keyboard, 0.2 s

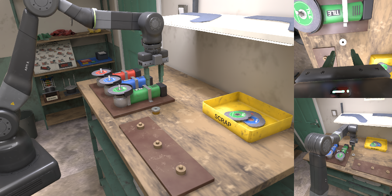R 9 327 875, 0 100 0, 90 0 44, 48. Base. Camera 474, -3 42 91, 100 7 0

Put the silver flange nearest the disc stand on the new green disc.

> f27
